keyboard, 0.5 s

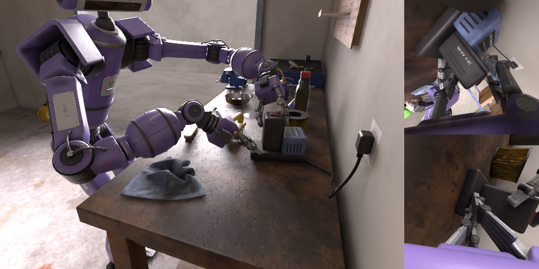R 166 383 729, 83 54 10, 54 -84 6, 0. L 227 296 771, -13 46 -88, 83 -43 -35, 66. Camera 424, -1 42 91, 100 2 0

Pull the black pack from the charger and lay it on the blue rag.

L> r21 x9
